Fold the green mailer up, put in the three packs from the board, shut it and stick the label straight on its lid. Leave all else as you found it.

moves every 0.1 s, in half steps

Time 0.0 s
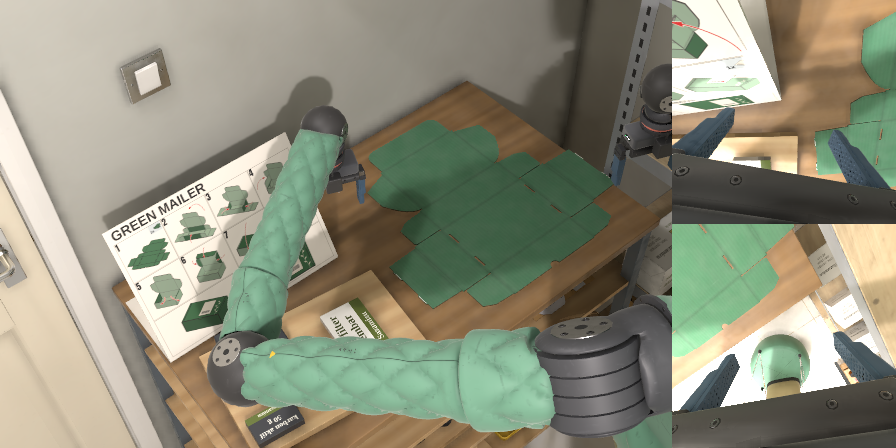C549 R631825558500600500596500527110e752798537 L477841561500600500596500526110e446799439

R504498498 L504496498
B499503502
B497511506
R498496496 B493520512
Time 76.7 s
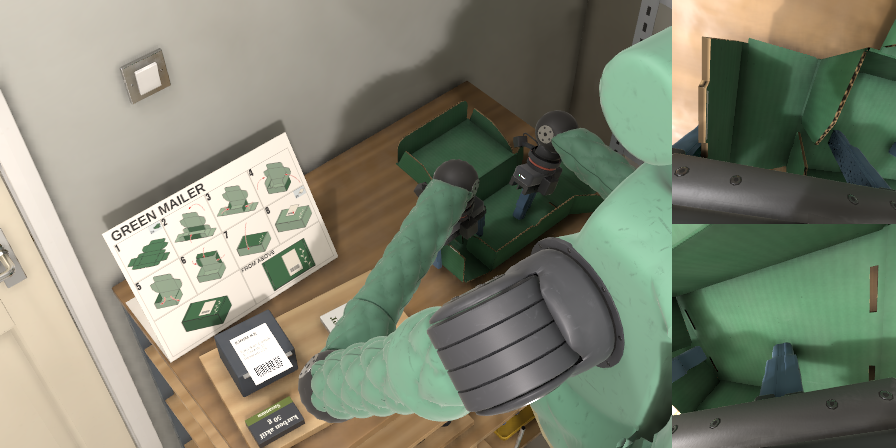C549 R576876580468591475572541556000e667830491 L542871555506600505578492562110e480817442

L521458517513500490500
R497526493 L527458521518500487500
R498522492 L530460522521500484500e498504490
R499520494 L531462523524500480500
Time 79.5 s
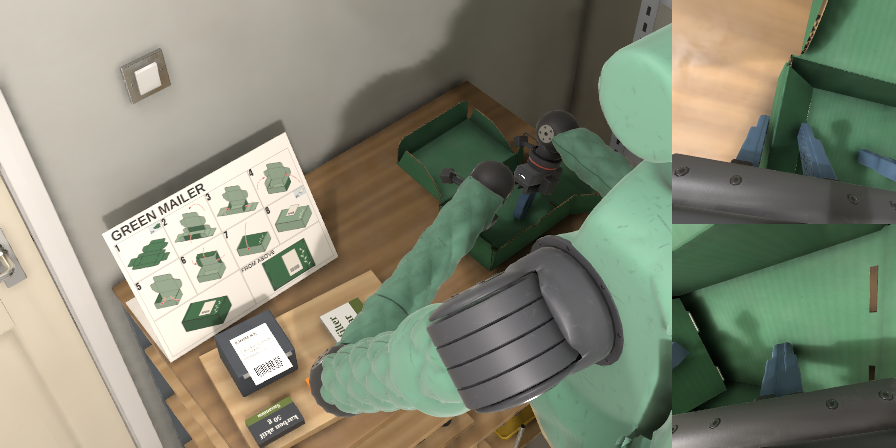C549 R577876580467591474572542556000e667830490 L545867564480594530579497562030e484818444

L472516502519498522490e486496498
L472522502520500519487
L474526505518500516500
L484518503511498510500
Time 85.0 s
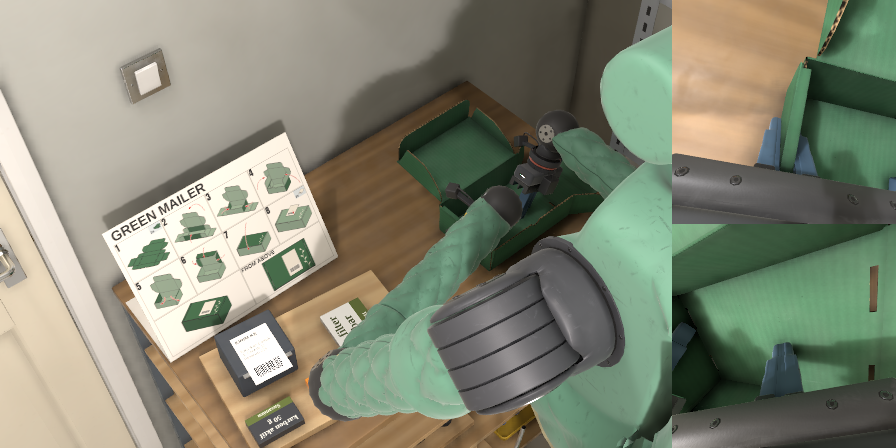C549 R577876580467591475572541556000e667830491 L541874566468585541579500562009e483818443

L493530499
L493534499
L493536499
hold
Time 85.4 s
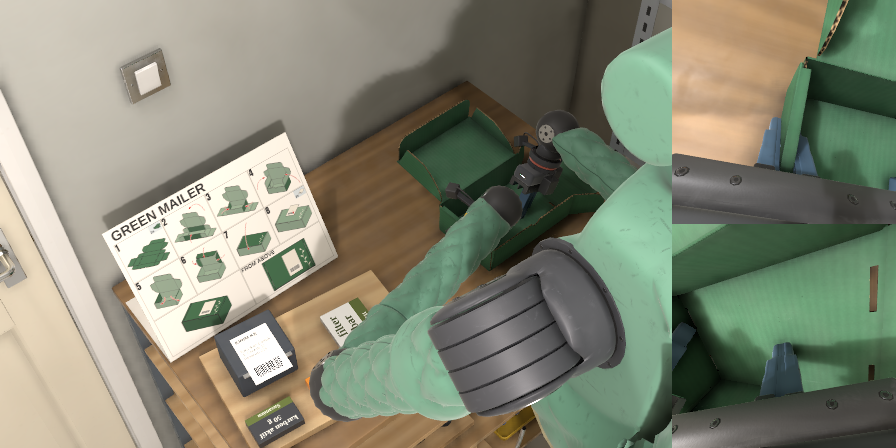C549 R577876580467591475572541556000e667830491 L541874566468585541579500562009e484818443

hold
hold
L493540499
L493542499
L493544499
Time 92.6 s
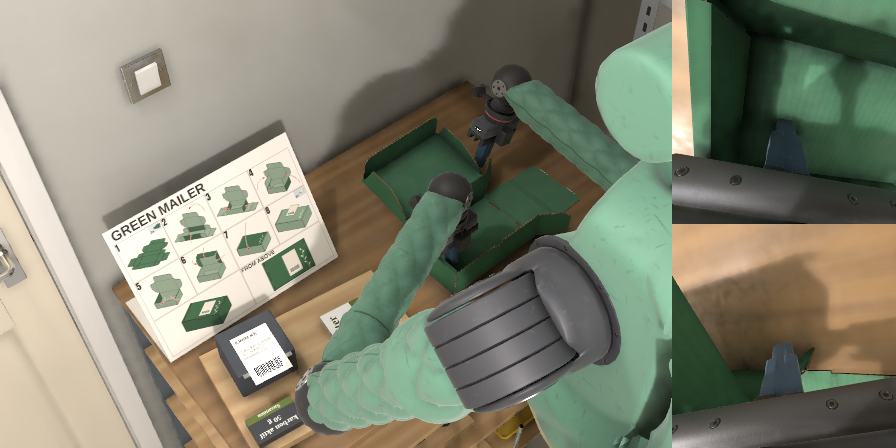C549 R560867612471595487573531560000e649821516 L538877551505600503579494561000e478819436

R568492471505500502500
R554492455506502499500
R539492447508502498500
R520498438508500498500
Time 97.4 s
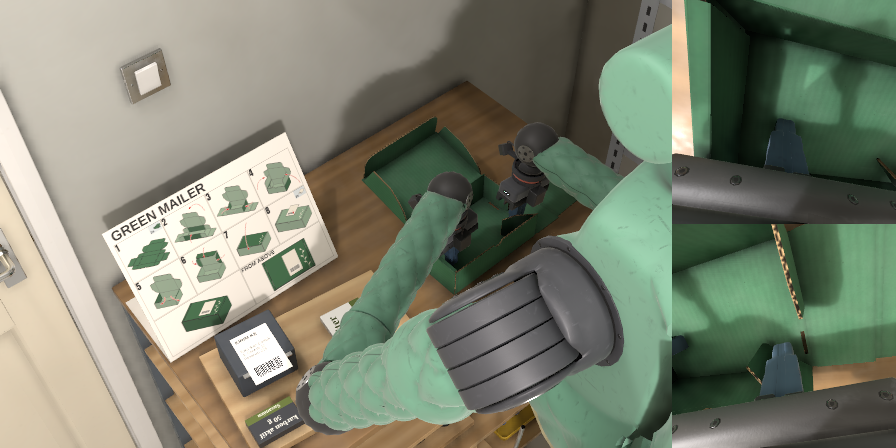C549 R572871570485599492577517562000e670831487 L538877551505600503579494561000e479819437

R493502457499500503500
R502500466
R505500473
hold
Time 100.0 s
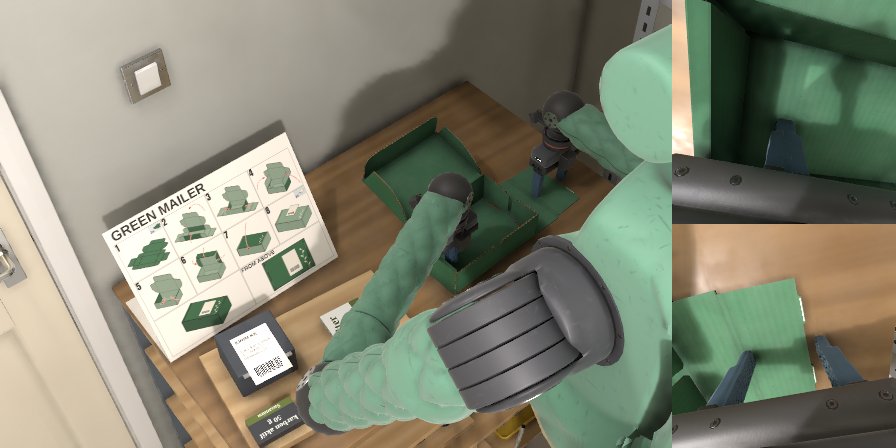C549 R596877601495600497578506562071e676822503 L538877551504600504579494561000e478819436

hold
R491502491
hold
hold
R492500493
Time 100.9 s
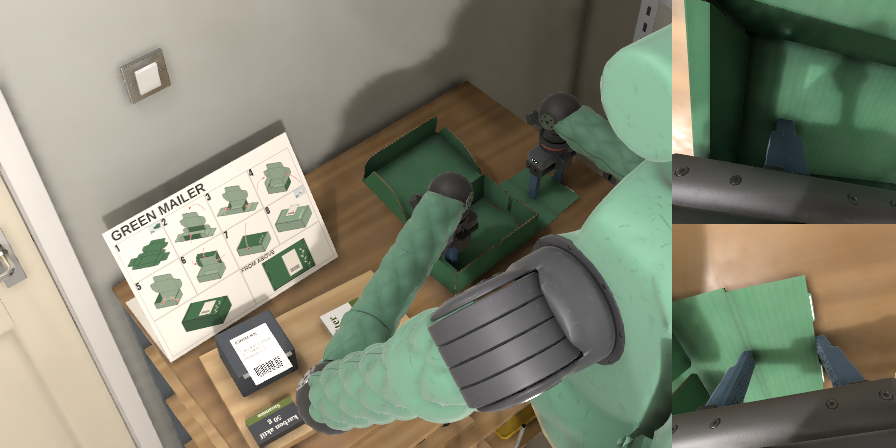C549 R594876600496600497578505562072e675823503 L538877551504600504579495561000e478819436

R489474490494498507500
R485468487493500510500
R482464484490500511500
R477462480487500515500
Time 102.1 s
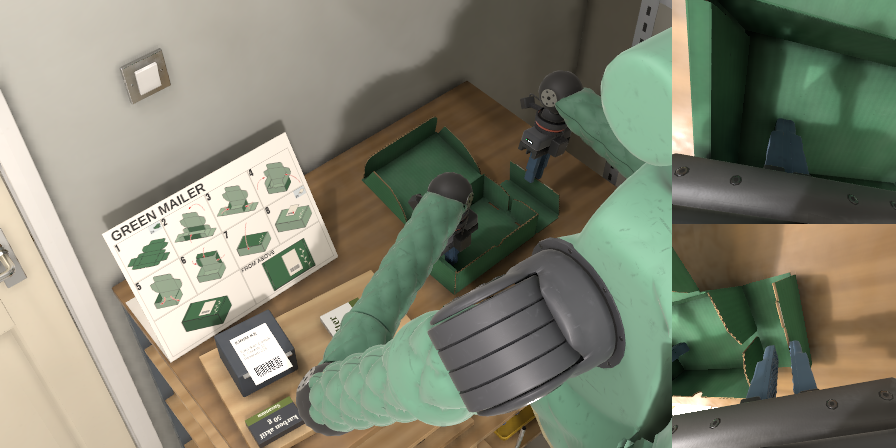C549 R584859591481597484575525561016e671824502 L538877551504600504579494561000e479819437

R476534480499500503491
R482544484
R486540489
R493540494503500497494
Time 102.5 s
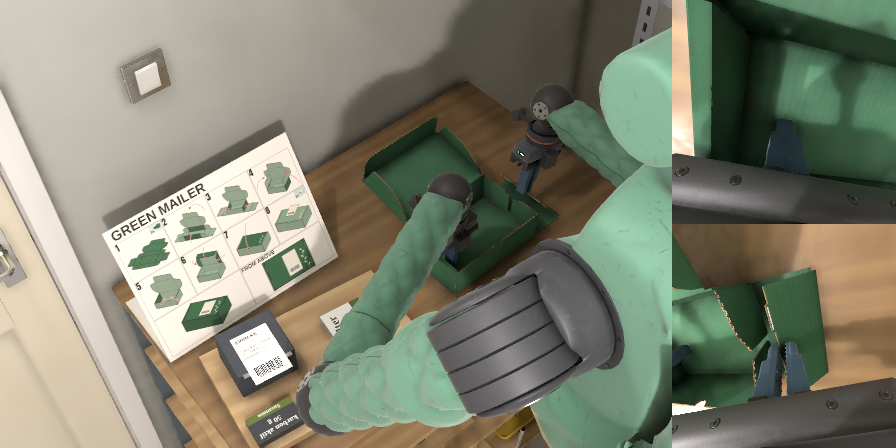C549 R579865588480596483575526561007e669826499 L538877551505600504579494561000e479819437

R496538495506500493500
R500534500506500493500
R507526506
hold
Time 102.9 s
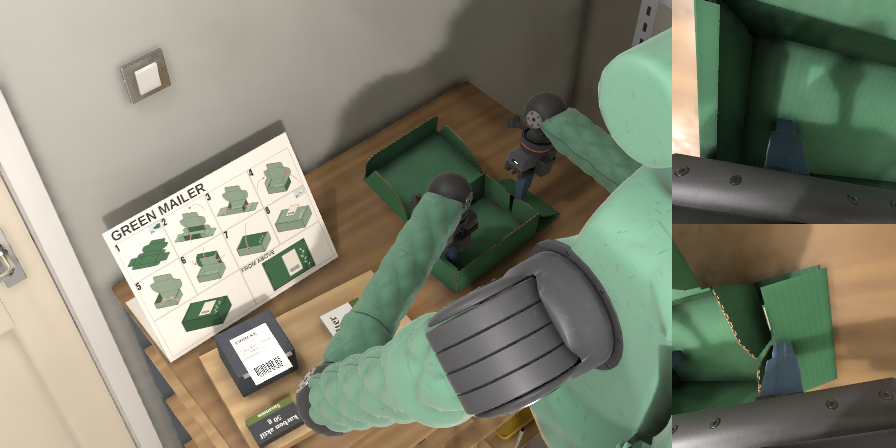C549 R578869587482597485576523561000e668827499 L538877551505600504579493561000e479819437

R512506508
R517472512504500498500e502496508
R527446521505500496540
R525430521505500496500
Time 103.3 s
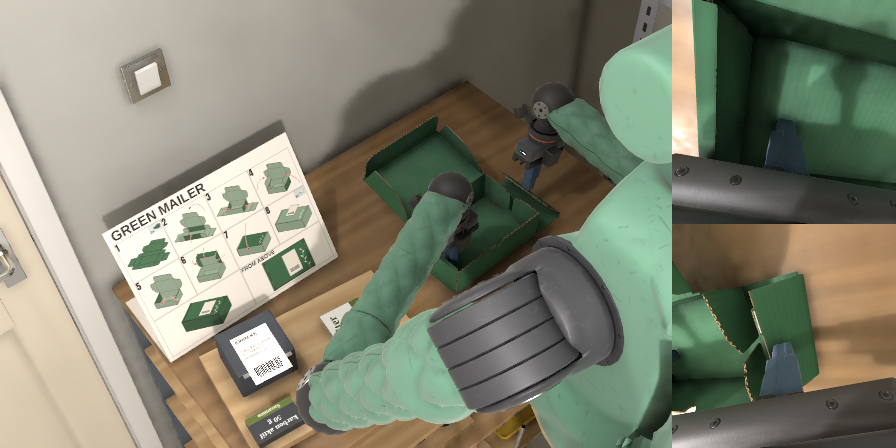C549 R583863591484598487576520562000e670826500 L538877551504600504579494561000e478819437

R517430514504500494540 L502524495500500500500
R507444506502500499540
R499470498497500503540
R499508498494500507540
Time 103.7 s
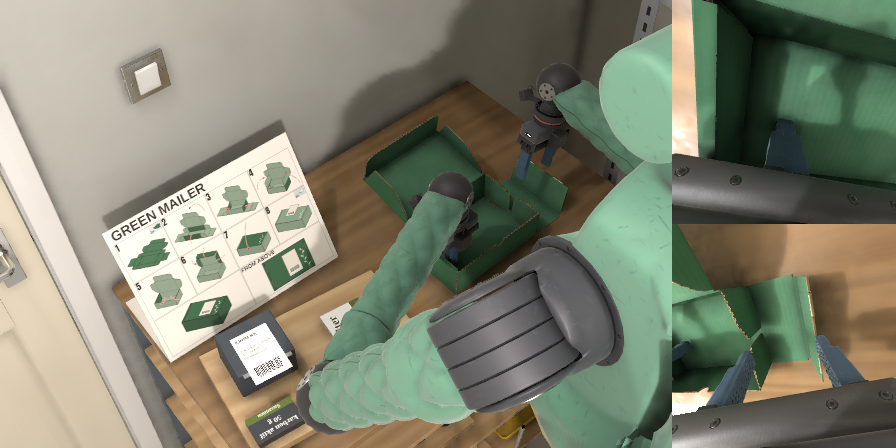C549 R584854593484598487576521562082e672824503 L538877551504600504579495561000e479819437

R497538497494500507539
R484538483495500504500
R470526472
R474530477505500496500
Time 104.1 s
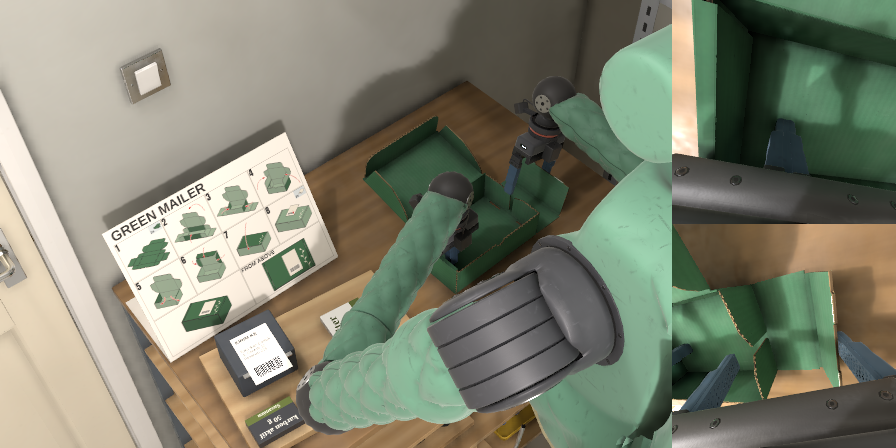C549 R580862589481597485575524561110e669825501 L538877551504600504579495561000e479819437

R488544488510500489500
R496552495511500486500
R496554495509500487500
R496548495508500490500
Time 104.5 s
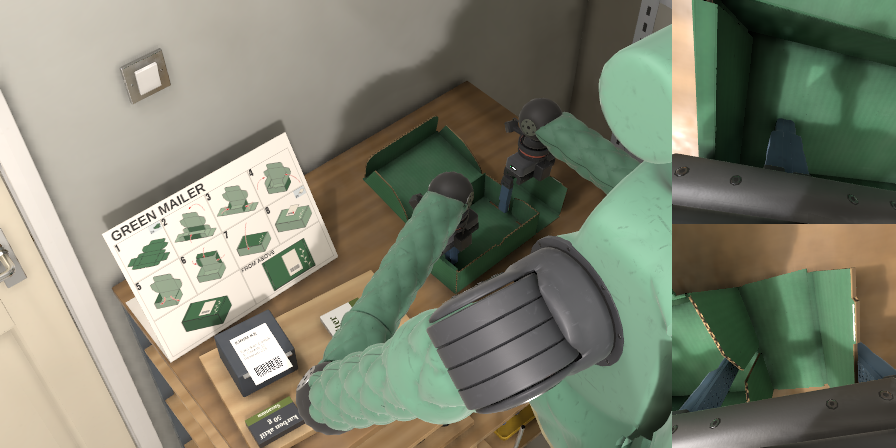C549 R579873588491599492577513562110e669826499 L538877551504600504579494561000e479819437

R492536493507500492500
R484520485
R477506480
R481502482
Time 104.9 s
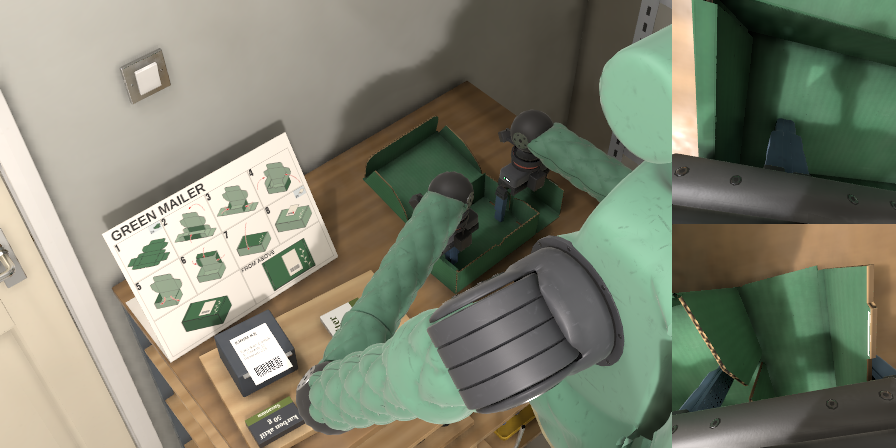C549 R578876587495600496578507563110e667827498 L538877551504600504579495561000e479819437

hold
R487500486497500503500
hold
hold
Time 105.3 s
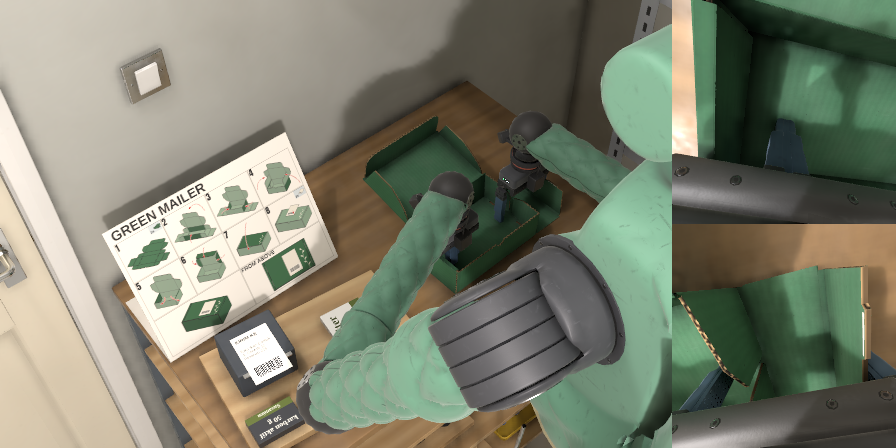C549 R577876587495600496578506563110e667827498 L538877551504600503579495561000e478819437

hold
hold
hold
R491498491
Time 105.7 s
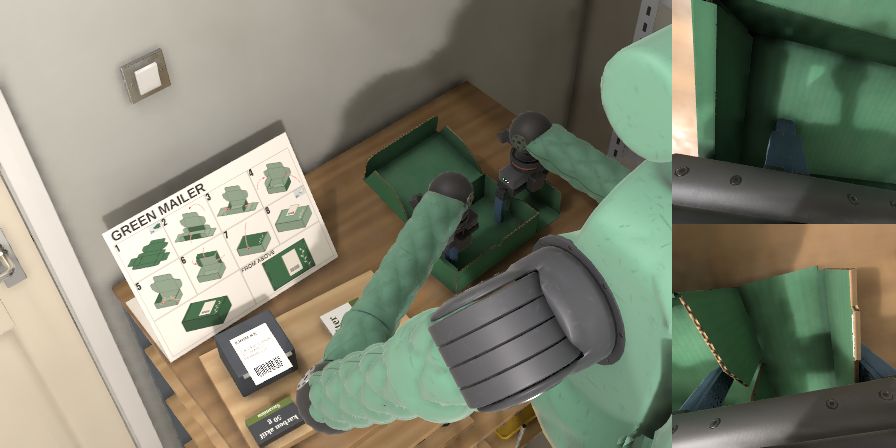C549 R577876587495600496578506563110e667827498 L538877551504600503579495561000e478819437

R494496492
R494490492
R492482493
R491474491
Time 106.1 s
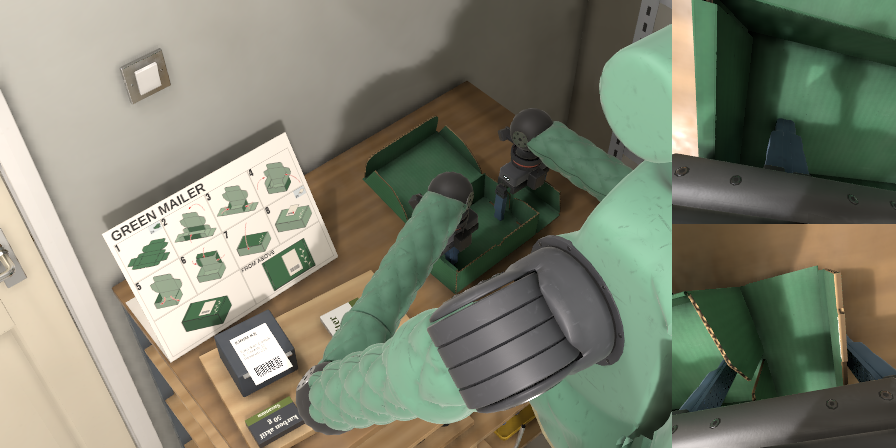C549 R577874587495600496578507563110e668827498 L538877551504600504579495561000e478819436

R489468490
R485464487
R482460484
R478460481
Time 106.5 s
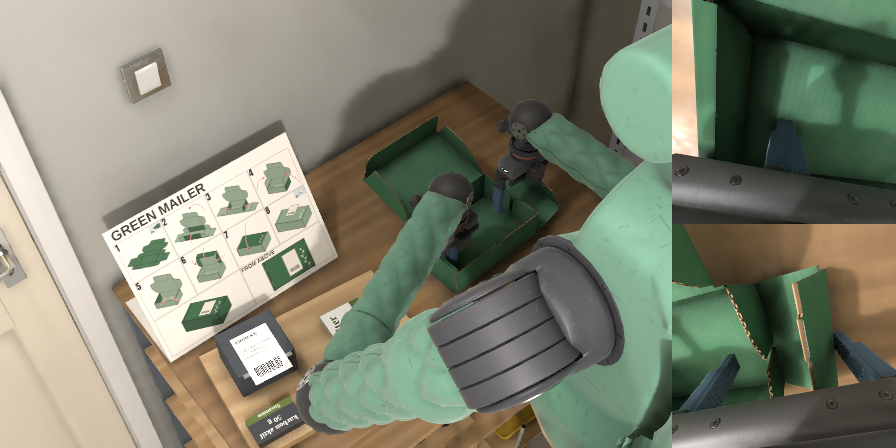C549 R575867585495600495578507562110e667827499 L538877551504600504579495561000e478819437

R481466482
R498486496
R517504512
R527520521500500500500e502498504
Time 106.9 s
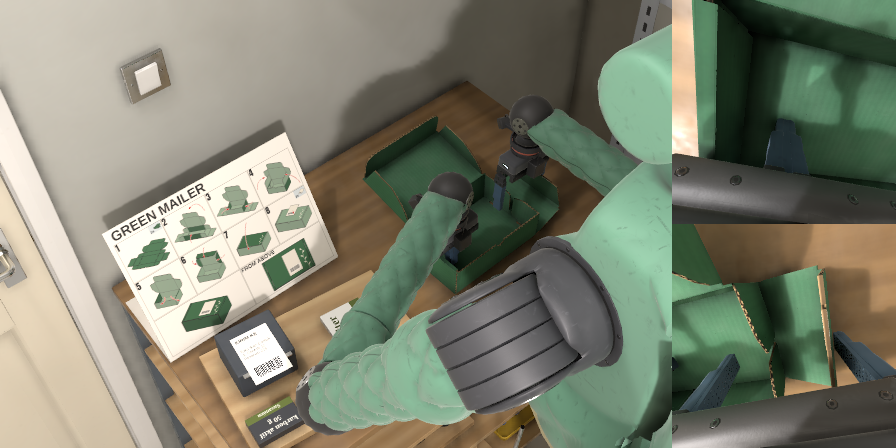C549 R577865586494600495578508563110e668826500 L538877551504600504579494561000e479819437

R522530519502500499500
R510538508
R499536498
R488522488
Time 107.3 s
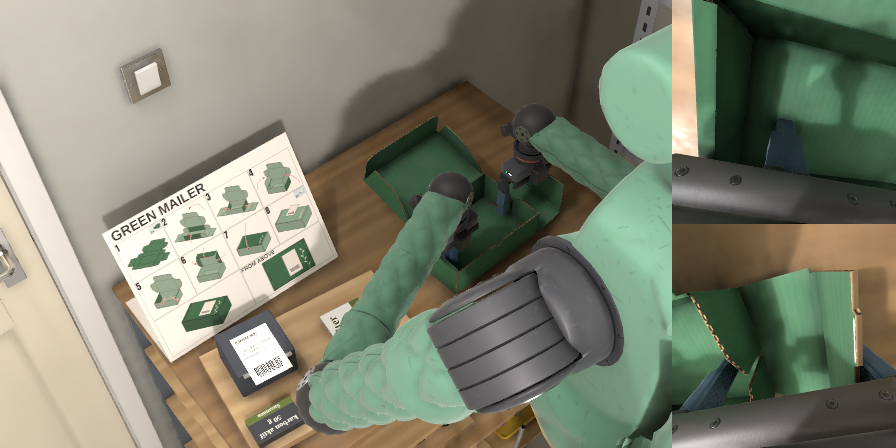C549 R578873588494600495578507563110e668827499 L538877551504600504579495561000e479819437

R484504483
R484484485
R485468487497500503500
R481460482495500509500 L502524495
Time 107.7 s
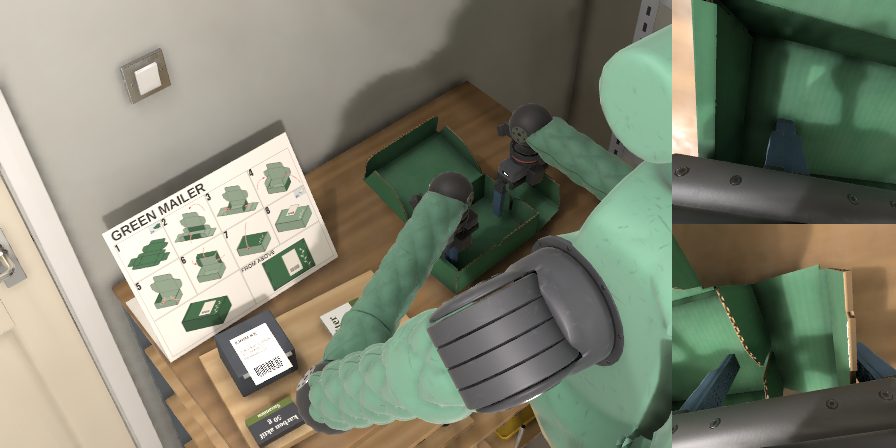C549 R576869586493600495578508562110e667827498 L538877551504600503579495561000e479819437

R477456480493500514500
R473456475491500519500 L502522495
R470458472488500523500 L503520497
R467460471486500526500 L501516497
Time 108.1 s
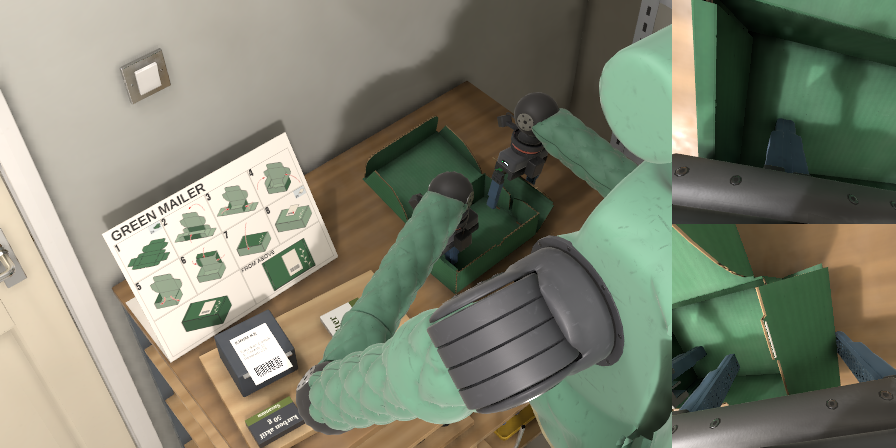C549 R571861581480597489576522561110e665829496 L538877551504600503579495561000e479819437

R467462471483500530500 L501514497
R473466475481500531500 L501512497
R479470479480500533495 L500510500
R484480485479498531500
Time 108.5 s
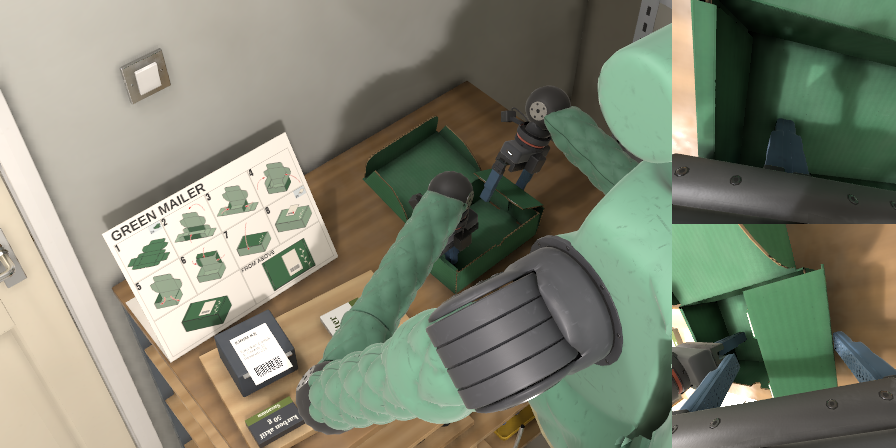C549 R565854577459588476568547557110e662831491 L538877551504600503579495561000e479819437

R491490491480498529500
R505502502484500523500
R516510510488500517471
R513512509497500503500
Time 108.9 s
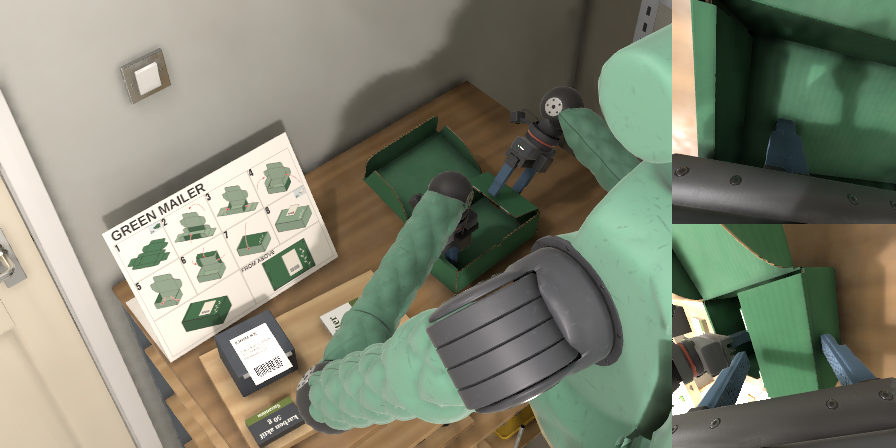C549 R567855578447578467559562552077e660832488 L538877551504600503579495561000e479819437

R503508503508502494488
R497508499514502487500
R497508497515502484496
R497508499516502486500e499498503
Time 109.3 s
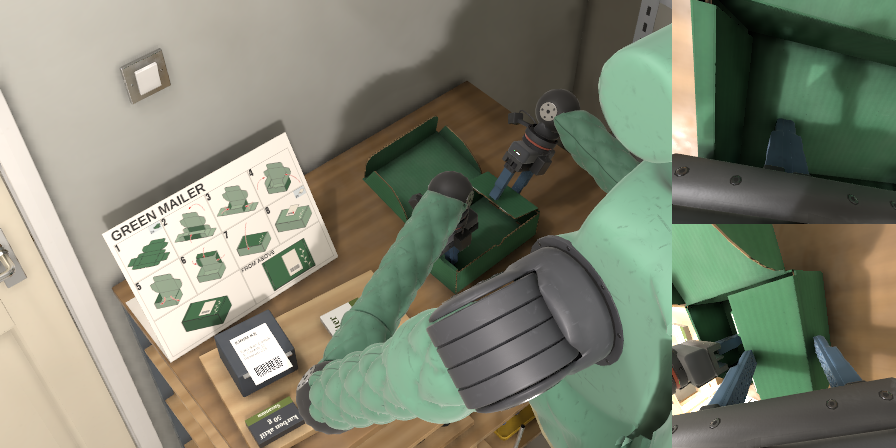C549 R567857578454586476565551556068e662832489 L538877551504600503579495562000e479819437

R496508500518502485497e498500501
R496508500519502485500
R496510502519502485496
R497516503524504485500
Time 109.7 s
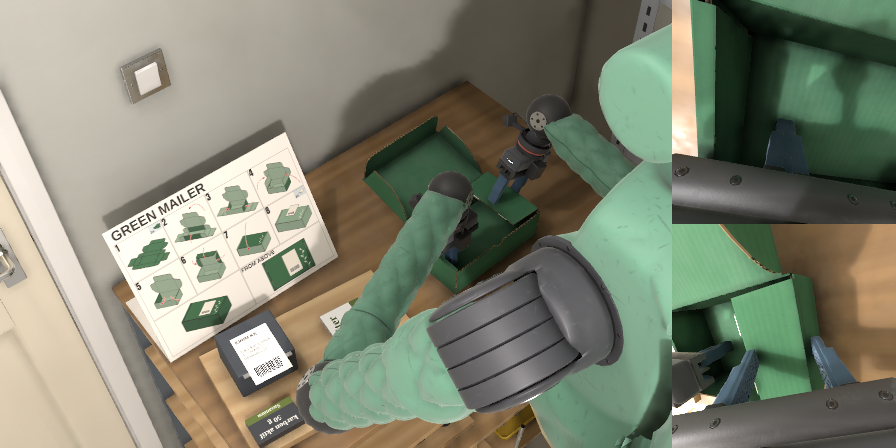C549 R567860579464593489571535561062e664832488 L538877551504600503579495562000e479819437

R496520506528506485493
R497518508527504488500
R494516507524504491495
R497512508523504492500
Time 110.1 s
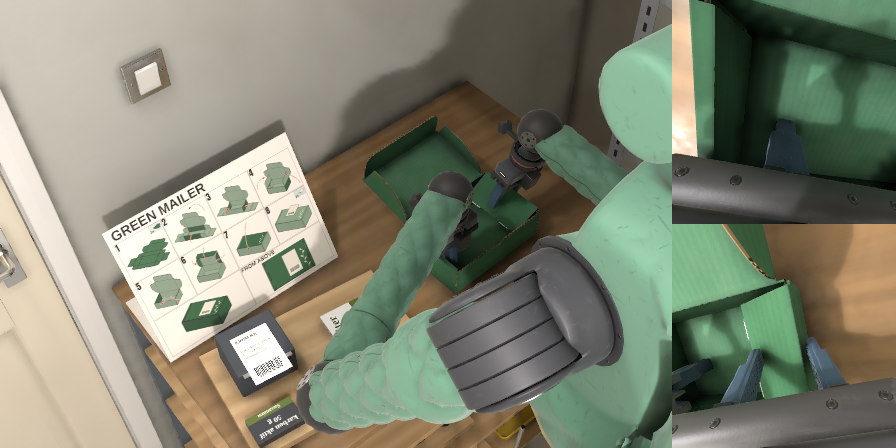C549 R566863581473596508576516563050e666832486 L538877551504600503579495562000e479819437

R497514508523504494495
R500518515529504496500
R500520520532504498490
R501516522529504506490
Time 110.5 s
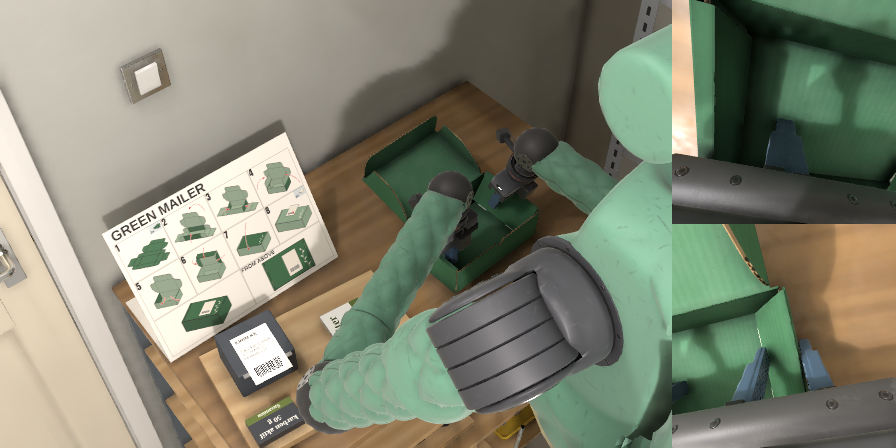C549 R566867585476593528578501563035e669832483 L538877551504600503579495561000e479819437

R500514520525502515490 L501510497
R499518518523500516482
R499520518520500515500
R496520511513500509500
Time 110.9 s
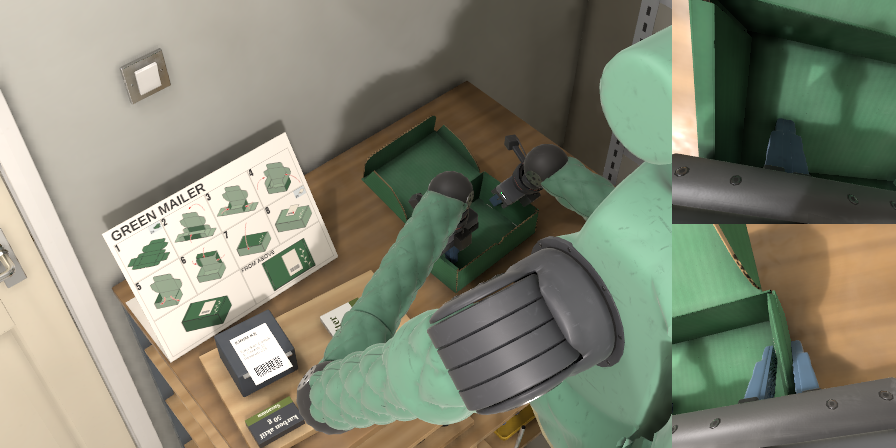C549 R566871588466585541578501563018e673833476 L538877551504600504579494561000e479819437

hold
hold
R501500502502500499497
R502500499502500499496
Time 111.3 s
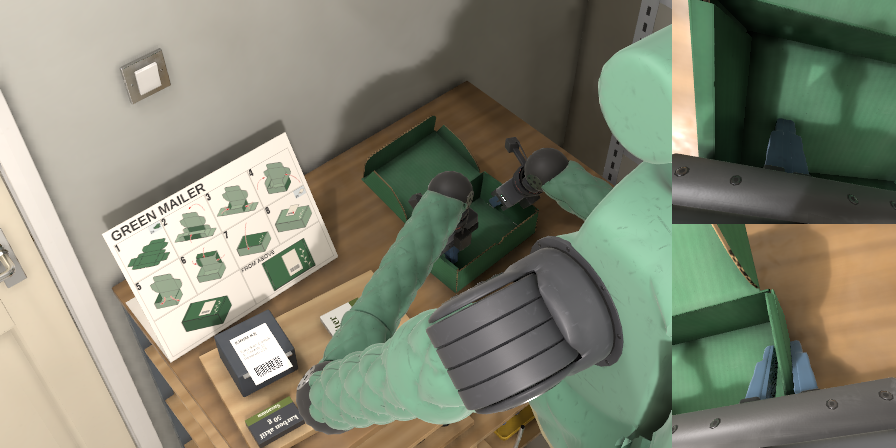C549 R566871589465584542577500563016e673833475 L538877551504600503579494561000e479819437

R500502500500502500496
R500514500
R498528501
R497530499
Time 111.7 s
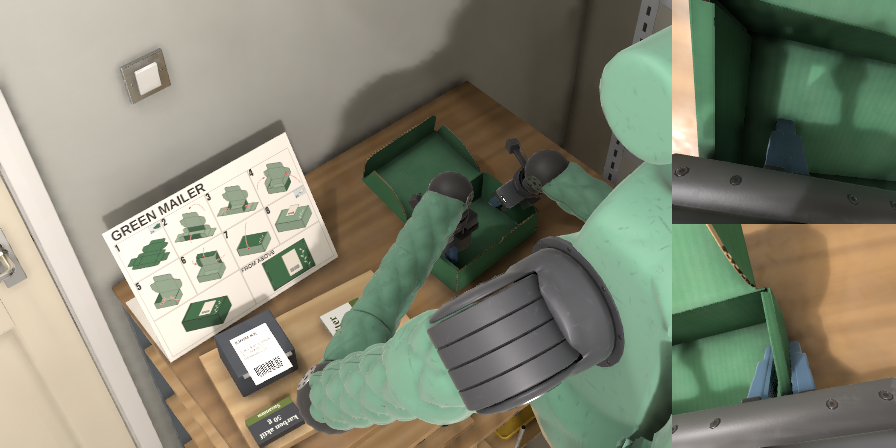C549 R566873589466584542578501563014e673833475 L538877551504600504579494561000e479819437

R499530498
hold
hold
hold
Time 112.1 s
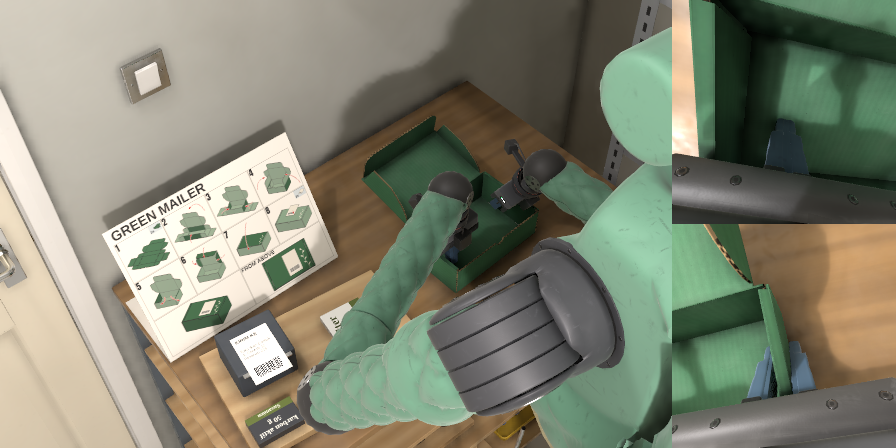C549 R566874589467585541578500562015e672833476 L538877551504600504579494561000e479819437

hold
hold
R496520500504498505493
hold
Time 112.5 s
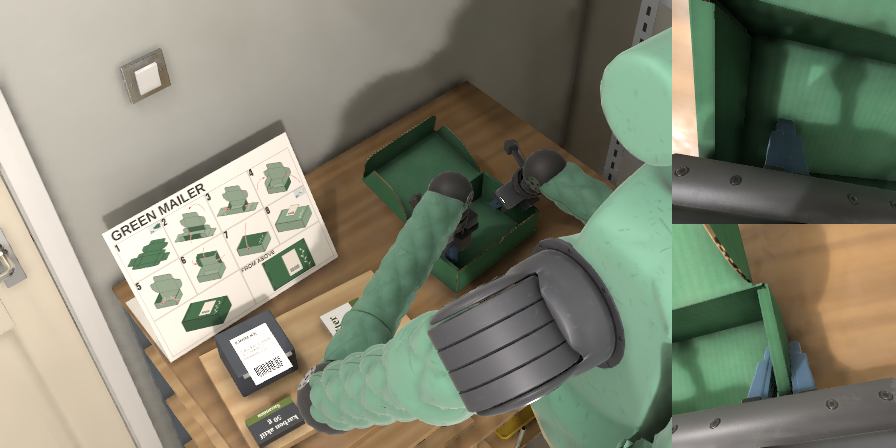C549 R566874589467585541578500562013e672833476 L538877551504600504579494561000e479819437

hold
hold
R493518499
R493518499506500504497
hold
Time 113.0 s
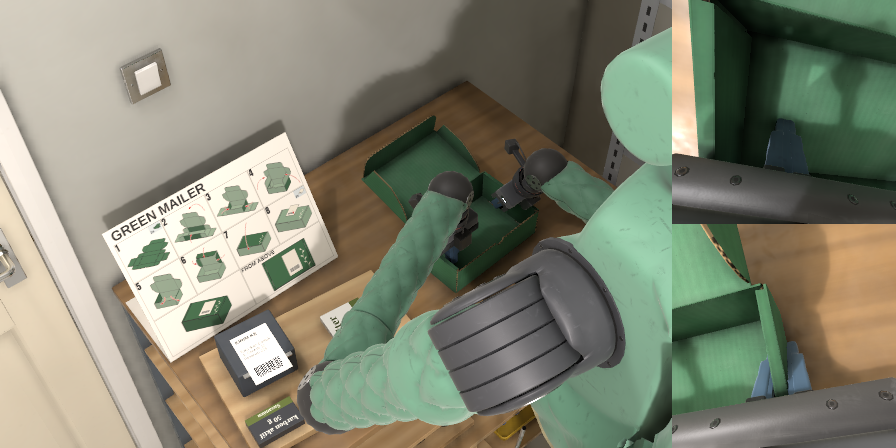C549 R567874589467585541577500563009e672833477 L538877551504600504579495561000e479819437

R493522499
R493526499
R493532499
R493534499
R493536499
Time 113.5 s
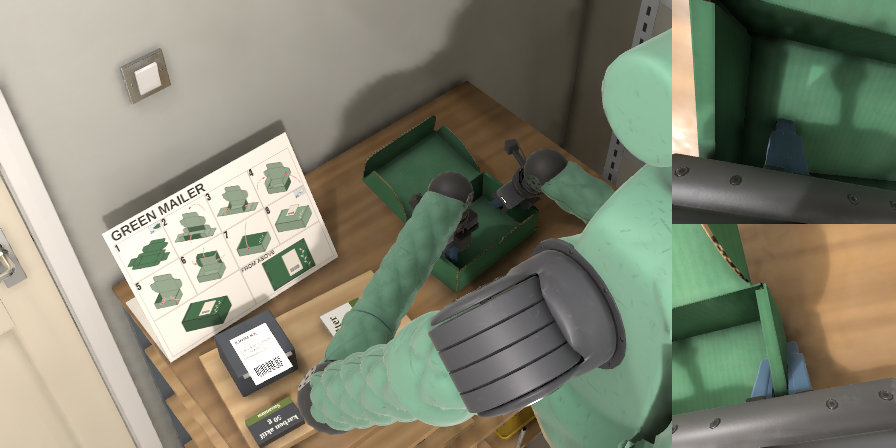C549 R567874589467585541577500563009e672833477 L538877551504600504579494561000e479819437

hold
R493536499504502505500
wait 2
R493538499
R493540499
hold
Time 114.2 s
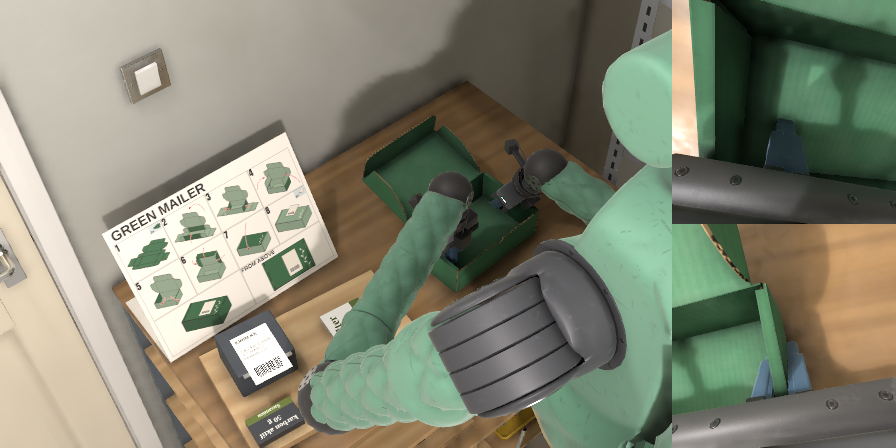C549 R567874589467585541577500563009e672833477 L538877551504600504579494561000e479819437

hold
hold
hold
hold
